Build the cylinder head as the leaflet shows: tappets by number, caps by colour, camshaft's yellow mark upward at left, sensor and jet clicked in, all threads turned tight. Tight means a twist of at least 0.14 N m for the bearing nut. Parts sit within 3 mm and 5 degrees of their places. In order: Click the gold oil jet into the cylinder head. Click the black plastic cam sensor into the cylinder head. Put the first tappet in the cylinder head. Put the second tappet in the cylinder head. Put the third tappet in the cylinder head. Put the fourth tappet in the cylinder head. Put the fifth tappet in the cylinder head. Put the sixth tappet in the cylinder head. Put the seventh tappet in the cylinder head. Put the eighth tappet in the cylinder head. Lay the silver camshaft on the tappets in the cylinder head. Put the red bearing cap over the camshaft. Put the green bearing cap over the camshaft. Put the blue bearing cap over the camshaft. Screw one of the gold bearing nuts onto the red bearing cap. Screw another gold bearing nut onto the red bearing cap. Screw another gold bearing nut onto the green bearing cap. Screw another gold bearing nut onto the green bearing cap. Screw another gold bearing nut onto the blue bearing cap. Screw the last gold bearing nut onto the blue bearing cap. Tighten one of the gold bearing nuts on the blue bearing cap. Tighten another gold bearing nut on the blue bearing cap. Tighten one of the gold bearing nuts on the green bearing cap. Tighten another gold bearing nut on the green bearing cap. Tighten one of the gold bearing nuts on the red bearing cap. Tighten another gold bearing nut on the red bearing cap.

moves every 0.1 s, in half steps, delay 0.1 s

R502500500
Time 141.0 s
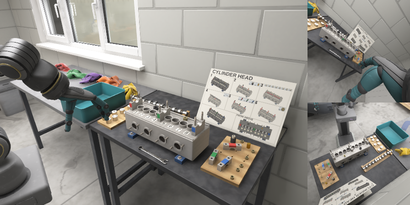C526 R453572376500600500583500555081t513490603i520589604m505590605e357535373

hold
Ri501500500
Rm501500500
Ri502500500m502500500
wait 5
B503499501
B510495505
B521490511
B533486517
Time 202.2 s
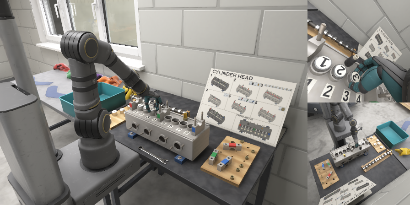C526 R493625489500600500587500549029t513517605i520559605m505557605e444532416

R496438506500498500500t500495500i500506500m500507500
R487416515500494500500t500490500i500511500m500512500
R470408534500490500500t500492500
R450418556500484500500t500495500
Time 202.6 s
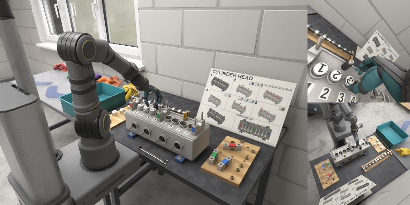C526 R492613491500600500586500550044t513511605i520567605m505567605e444532409

R431446577500482500500t500499500
R422470590500482500500
R417490594498482500500
R415500597500482502500
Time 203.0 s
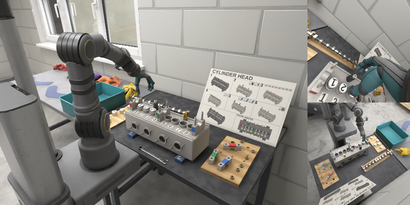C526 R481604502500600500581500558050t513508605i520571605m505570605e444532413

R415510595500480502500
R419520592502480502500
R424538588502482500500
R430558581502482500500
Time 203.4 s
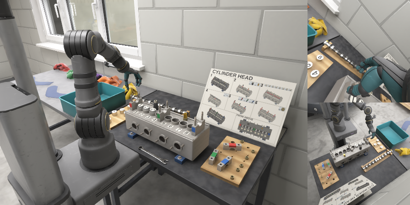C526 R465605520500600499574501567050t513508605i520571605m505571605e443532426

R441582569500482500500e480524582
R454600554500482500500
R470614534502482500500
R483620519502482502500
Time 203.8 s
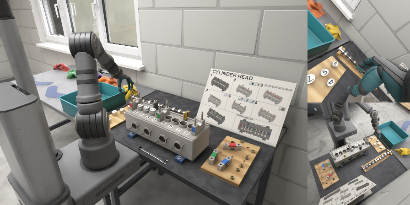C526 R454618533500600499566500575050t513508605i520571605m505571605e440536442

R495608508502486502500
R498590502
R502562500
R502540498
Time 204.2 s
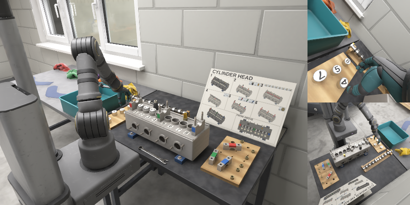C526 R451640536500600500559500581050t513508605i520571605m505571605e435543454

R504520500500500500500
R502510498
R502504500
hold
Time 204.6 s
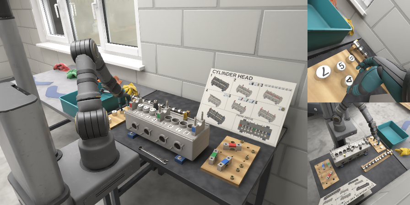C526 R451644536500600500559500581050t513508605i520571605m505571605e434544455

hold
hold
R504512500t500505500i500495500m500495500
R504526500
R504536500i500495500m500495500
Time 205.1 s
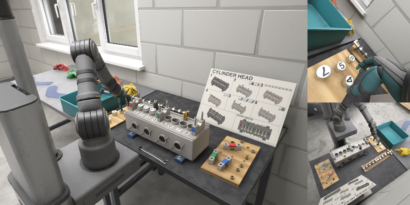C526 R451646536500600500559500581046t513510605i520568605m505568605e433545456

R502536500t500504500i500495500m500495500
R502530498t500504500i500495500m500495500
R502522500t500504500i500495500m500495500
Rt500504500i500495500m500495500
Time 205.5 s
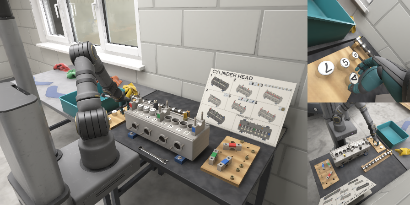C526 R451651536500600500559500581036t513514605i520563605m505563605e431548459

R502504500500498500500t500505500i500495500m500495500
Rt500505500i500495500m500495500
Rt500500499i500494500m500501500
Rt500506499i499497499m500498499
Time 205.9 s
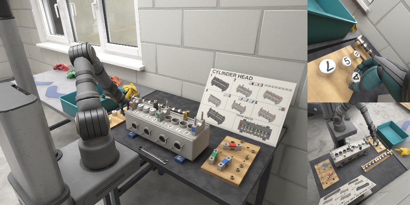C526 R451653536500600500558500581028t513518605i520558606m505558605e430549460

Rt501513497i499495498m500495498
Rt501516496i499495498m500493498
R502496500t501512498i499495499m500495499
R502482500t501512498i499494499
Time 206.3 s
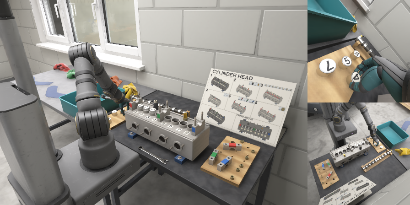C526 R451653536500600500558500581026t513519604i520557605m506558605e430549460

R502462500m499494498
R502430498t501512497i499493498
R502402498m500493498
R502378498t502514497i499492498
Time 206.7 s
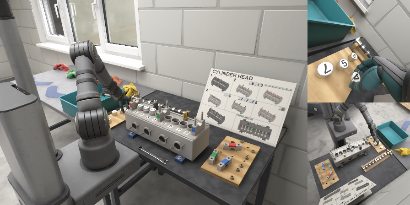C526 R451647536500600500558500581026t513519605i520557605m505558605e433546457

R502368498t502516496m500493497
R508364495t502517496m500492497
R513366487i498492498
R528372472
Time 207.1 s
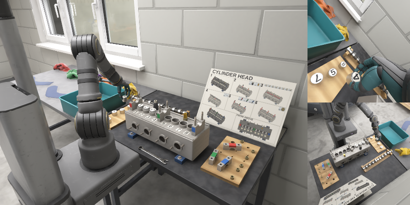C526 R452624536500600500558500581025t513519605i521557605m505557605e440538445

R543384455
R563408433
R576436418
R585466407
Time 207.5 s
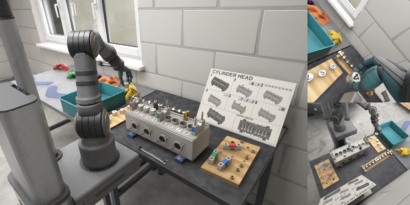C526 R460602527500600500558500581025t513519605i520557605m506557605e443532426

R591490403500502500500
R593508401
R593516401
R593520401
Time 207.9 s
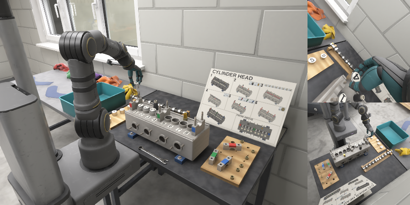C526 R474600511500600501559500581025t513519605i520557605m506557605e443532415

R591522401
R589532403
R584542412e513508463
R563560433
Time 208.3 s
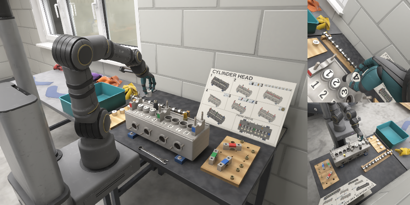C526 R490604493500600501559500581025t513519605i520557605m506557605e443533404

R541572457
R521564480
R510546493
R504524500
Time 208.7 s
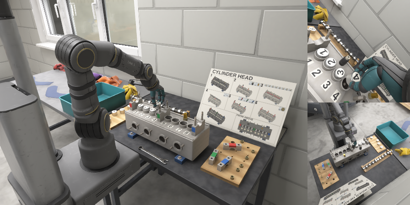C526 R499616483500600500559500581025t513519605i520557605m506557605e446533403

R502514500
R500508500
hold
hold
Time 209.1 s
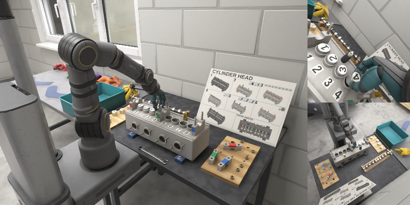C526 R500619483500600500559500581025t513519605i520557605m506557605e447533406

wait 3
R502500502
hold
hold
R500500500
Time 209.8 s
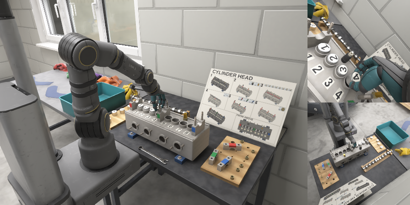C526 R499620483500600500559500581025t513519605i520557605m506557605e447533406

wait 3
R502502500
R504504498t500516496i499492498
R506508498
R506510498
R504510500
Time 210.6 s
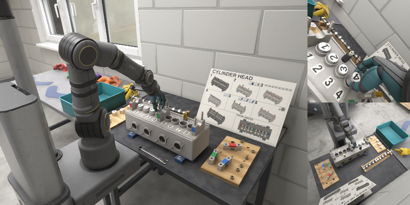C526 R500620483500600500559500581025t512519605i520557605m506557605e447533406

R502510500
R502510500
R502512500
R502512500
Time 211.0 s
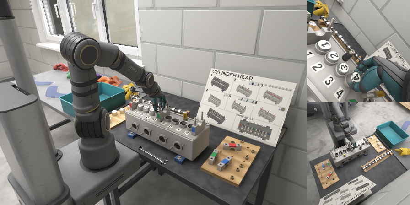C526 R500622483500600500559500581025t512520604i520557605m506557605e448533408

R502512500
R500510500
Rt502516496i499492498
hold
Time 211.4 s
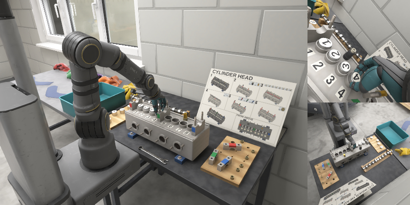C526 R500625483500600500559500581025t512520604i520557605m506557605e448532409

hold
Rt502512497i499494498m499494498
Rt501504499i500498499m500498499
Rt500499500i500501500m500501500
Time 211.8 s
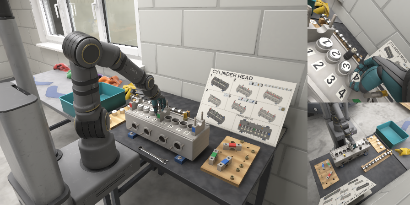C526 R500625483500600500559500581026t512519604i520557605m505558605e448532409

R502496500t500499500i500501500
R502486500t500498500i500502500m500502500
R502468502t500498500i500502500m500502500
R496440506500496500500t500495500i500506500m500506500
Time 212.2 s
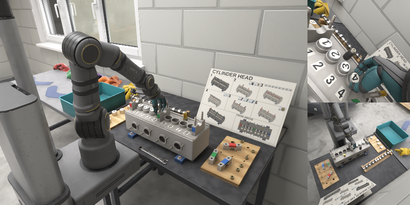C526 R500623483500600500559500581030t512517604i520560605m505560605e448533408

R489418515500494500500t500490500i500511500m500510500
R470408534500488500500t501492500m500509500
R452418556500482500500
R433442577500478500500
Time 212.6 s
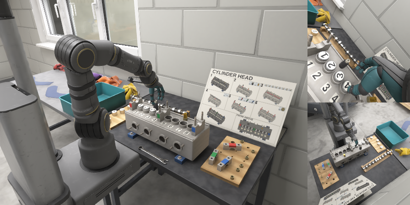C526 R495608488500600500553500584049t512509605i521570605m505570605e446534402

R422468588500478502500
R417488594500478502500
R417498594500478502500
R417500596500478500500
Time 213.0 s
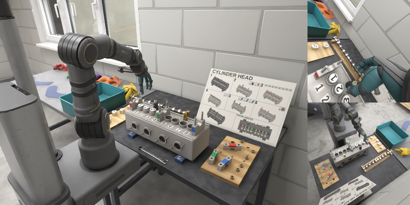C526 R481603505500600500541500591050t513508605i521570605m505570605e446532410

R417500594500478500500
R417500594502478500500
R417504594502478502500
R417512594502478500500
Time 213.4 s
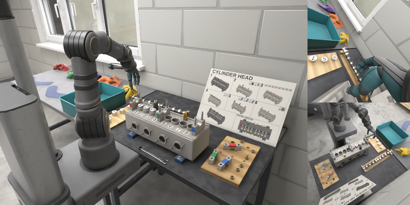C526 R465604522500600500528500596050t513508605i521570605m505570605e444532424

R419524592500478500500
R424542586500478500500
R431560577502480502500
R445582564502484502500e476532580
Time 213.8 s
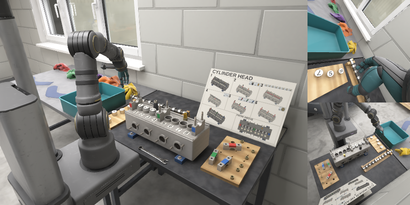C526 R451610538500600499515501599050t513508605i521570605m505570605e441535439

R458600551e478536576
R472614534502496500500
R485618519
R495606508
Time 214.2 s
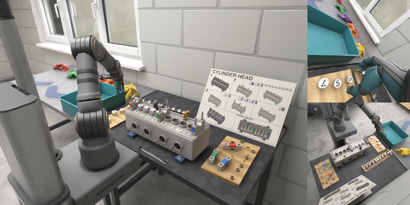C526 R444630546500600500511500599050t513508605i521571605m505570605e437542453

R500586502
R502560500
R502538498
R502520498
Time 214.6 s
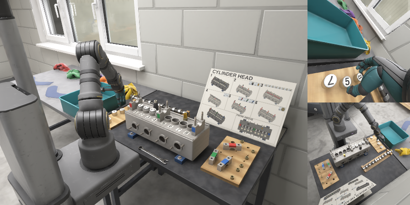C526 R444642546500600500511500599050t513508605i521571605m505570605e438546458

R502510498
hold
hold
hold
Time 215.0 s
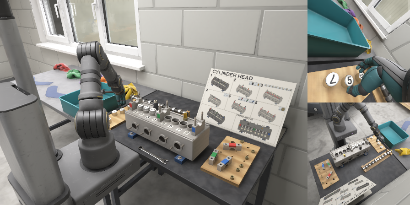C526 R444644546500600500511500599050t513508605i521571605m505570605e438547460

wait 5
R504512500t500506500i499494500m500495500
R504526500
R504536500t500506500i500495500m500495500
R502536500t500505500i500495500m500495500
R502530500t500504500i500495500m500495500
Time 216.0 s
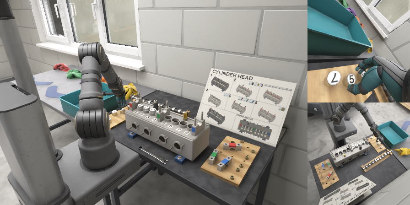C526 R444649546500600500511500599039t513514605i520565605m505565605e439550462

R502522500500498500500t500504500i500495500m500495500
Rt500504500i500495500m500495500
Rt500504500i500496500m500495500
Rt499500500i500498500m500495500
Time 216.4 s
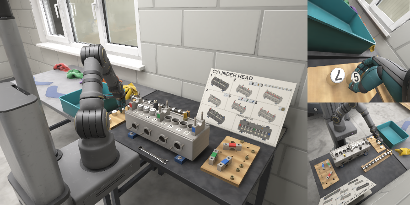C526 R444653546500600500510500600029t513518605i520559605m505559605e440551464

Rt500503500m500499500
Rt501510498i500496499m500497498
Rt501516496i499494498m500495497
Rt501512497i499495499m500495498
R502496500t501512497i499493498m500494498
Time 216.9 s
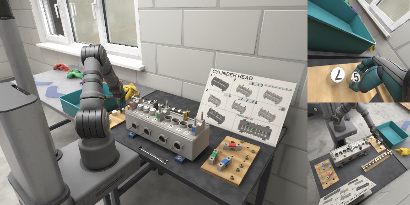C526 R444653546500600500510500600026t513520604i520558605m505558605e440551464

R502482500i499493499
R502462500t501512497
R502430498t501513497
R502404498m500493498
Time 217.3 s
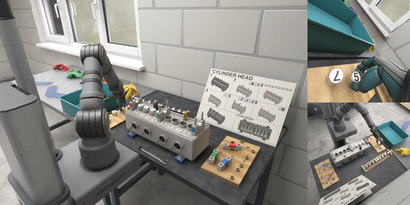C526 R444649546500600500510500600026t513520604i520558605m506558605e439549461

R500380498t501515497i499492498
R502368498t501516496i499491498m499492498
R506364496
R513366489
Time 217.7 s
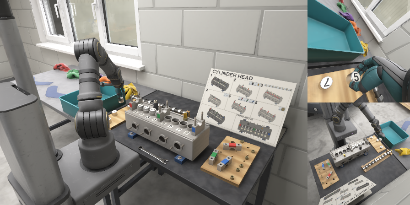C526 R444631546500600500510500600026t513520604i520558605m505558605e438543453

R526372476500504500500
R539380459500506500500
R556396440500512500500
R569416427498518500500
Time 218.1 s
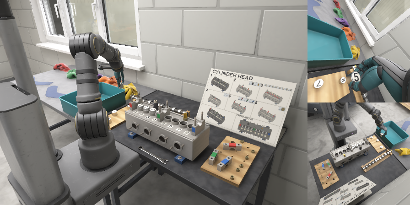C526 R449605541500600500512499599025t513520604i520558605m505557605e441535438

R580442414498524500500
R587464407498526500500
R593482401500528500500
R593494401500526500500
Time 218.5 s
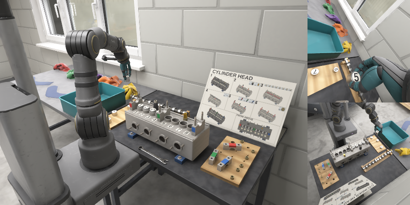C526 R461595528500600500524500597025t513520604i520558605m505557605e444532426

R593500401500526500500
R593500401498526500500e513504425
R593500401498526500500e509508429
R593500401498526500500e505510433
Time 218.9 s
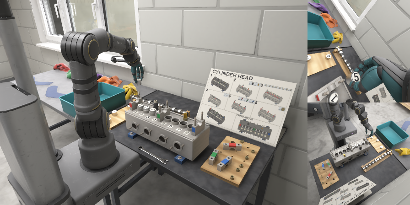C526 R477594510500600501540499592025t513520604i520558605m505557605e446532411

R593502401498526500500
R593502401498528500500
R591514403498528500500
R587530407500526498500
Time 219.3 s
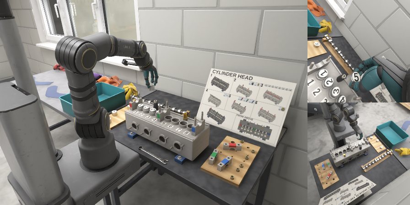C526 R494594492500600500555500584025t513520604i520558605m505557605e447534400

R576560420500526498500
R561582435500524498500
R541596457498520500500
R524592474498512500500
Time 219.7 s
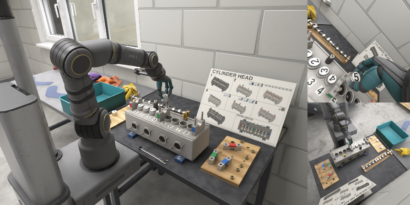C526 R508604476500600501568500574025t513520604i520558605m505557605e445535397

R511570489
R504546498500502500500
R502524500
R502514500
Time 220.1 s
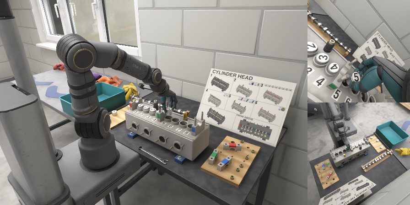C526 R511618473500600500572500570025t513520604i520558605m505557605e446533404

R502506502
R502504502
hold
hold
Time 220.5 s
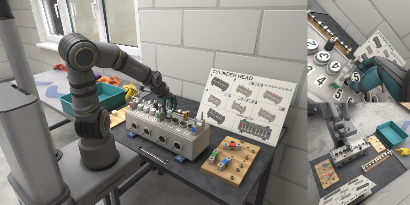C526 R511619473500600500572500570025t513520604i520558605m505557605e447533405

hold
Rt500516495m501492497
hold
R500500502
hold
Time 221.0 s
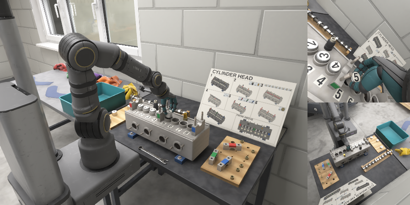C526 R511620473500600500572500570025t513520604i520557605m506557605e447533405

hold
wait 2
R500504502
R498508504
R498510504
